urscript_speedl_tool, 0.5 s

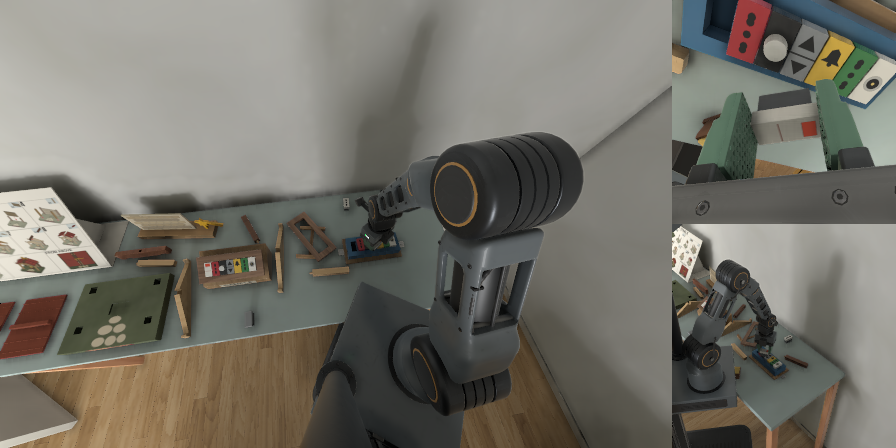R 126 662 313, 0 100 -2, 75 1 66, 43. Base. Head 24 61. Camera 775, 0 87 49, 100 0 0

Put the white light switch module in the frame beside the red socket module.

speedl(in_tool([0.062, -0.051, 0.005, 0.00, 0.00, -0.72]), a=5)
rq_move(166)
set_base([0.000, 0.000, 0.000])
set_head([0.00, 0.00])
